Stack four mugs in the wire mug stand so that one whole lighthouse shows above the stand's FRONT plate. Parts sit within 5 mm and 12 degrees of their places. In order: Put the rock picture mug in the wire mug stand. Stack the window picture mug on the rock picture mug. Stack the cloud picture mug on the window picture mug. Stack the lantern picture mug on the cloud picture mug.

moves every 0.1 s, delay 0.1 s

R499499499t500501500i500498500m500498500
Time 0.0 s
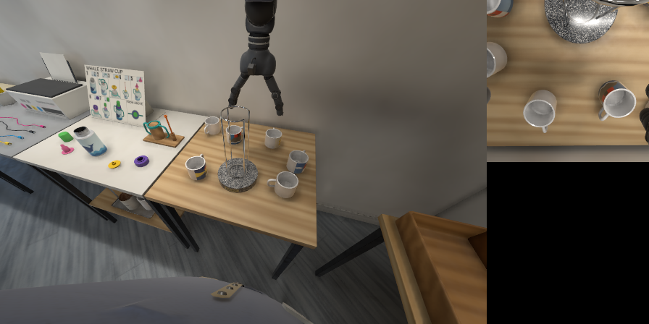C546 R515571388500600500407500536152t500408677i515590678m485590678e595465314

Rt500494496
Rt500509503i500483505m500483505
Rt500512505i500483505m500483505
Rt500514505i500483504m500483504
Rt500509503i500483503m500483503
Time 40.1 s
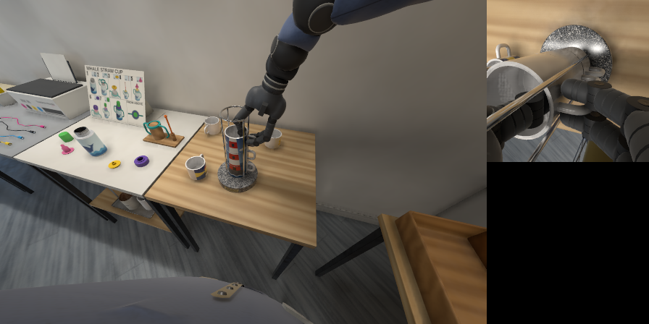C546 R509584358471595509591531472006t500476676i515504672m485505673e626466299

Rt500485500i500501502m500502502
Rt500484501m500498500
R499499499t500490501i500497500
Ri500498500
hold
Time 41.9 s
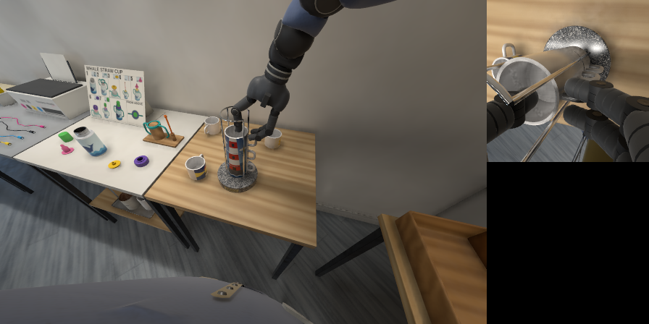C546 R510575357471595509591531472026t500458677i515506675m485506675e631472300

R500449499
R497457502499497499500
R494469506499495499500e489485493
R486479515500489499500
R477483524500483499500
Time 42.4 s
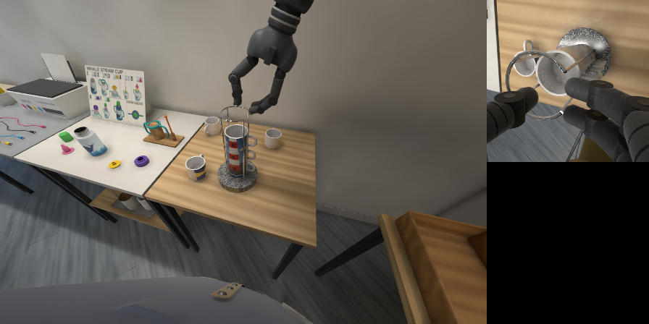C546 R510554359471595507593530477026t500458677i515506675m485506675e629462292

R466489533500477498500
R457494539500473498500e440496535
R452504536500471498500e436503538
R453515530501471498500e435505533
R456529520502470498500
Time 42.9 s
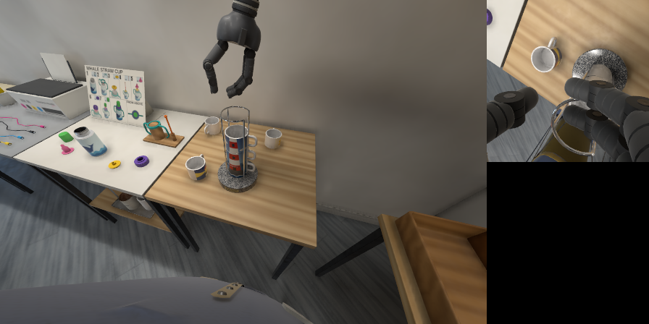C546 R490552376474596492594527521026t500458677i515506675m485506675e602458305

R460541511502469498500
R465551502502468498500
R469556496503466499500
R473557491503466499500
R476555488503467499500
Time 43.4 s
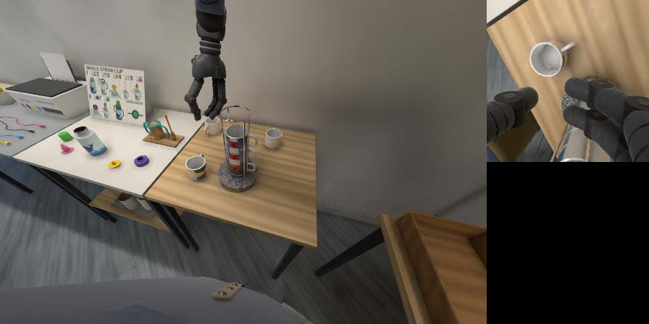C546 R472576380485597483566523572026t500458677i515506675m485506675e570462317

R479549487503471499500
R482540488502476500500
R486529490502482500500e479512509
R491519493502488500500e491515511
R495509496501493501500e499512509
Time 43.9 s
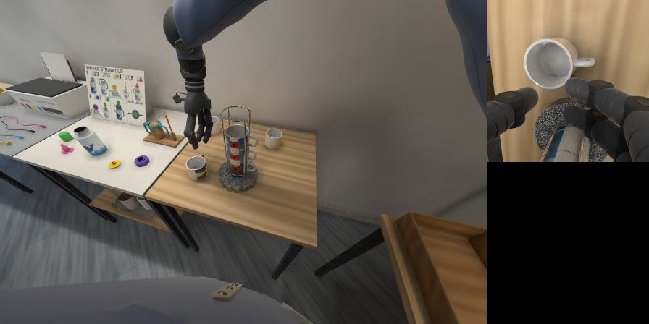C546 R463599374495598481528519594026t500458677i515506675m485506675e550467322

R499503498
hold
hold
hold
hold
hold
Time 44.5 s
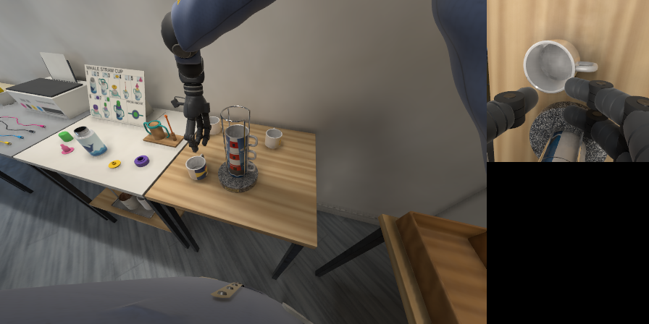C546 R462600374495598482524519595026t500458677i515506675m485506675e550470324

R501498499
hold
hold
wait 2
Re503508506
Re507513510
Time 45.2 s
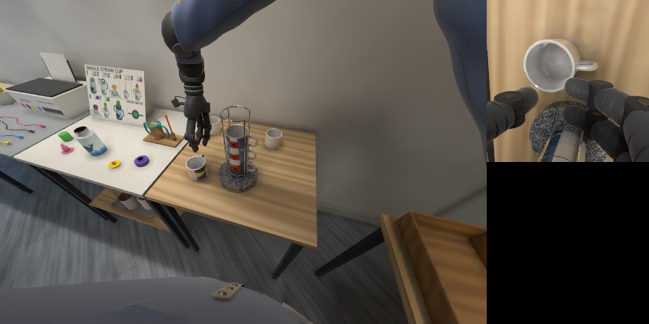C546 R462600374495598482524519595026t500458677i515506675m485506675e550469324

Re508515511
R499501500e505514510
R497505500500499499500e498512508
R494512501500498499500e492511507
R491519503500497500500
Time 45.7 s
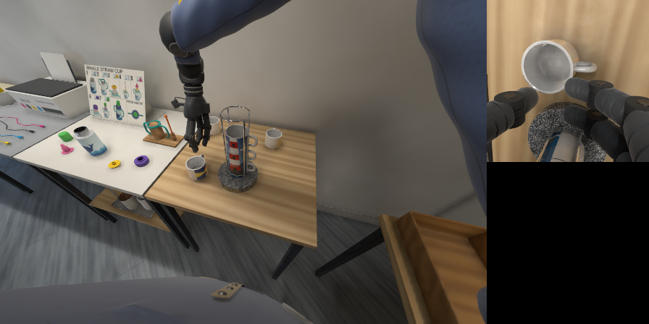C546 R461602374496598481523519595026t500458677i515506675m485506675e553476328

R491524504500497500500
R493528504e492525514
R495530502501499500500e499532518
R498529500501499500500e502529516
R500525498e500520511
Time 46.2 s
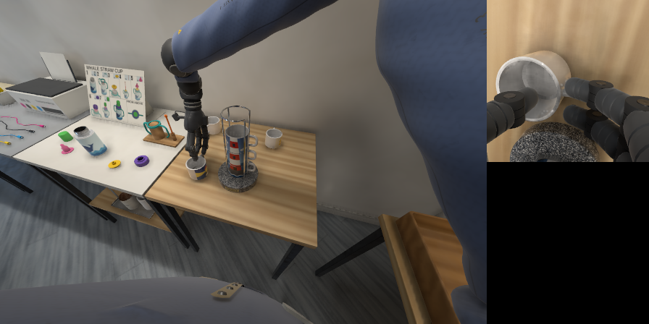C546 R458617376497598481520519596026t500458677i515506675m485506675e548486334

R500518496
R499511495
hold
R500500499
hold
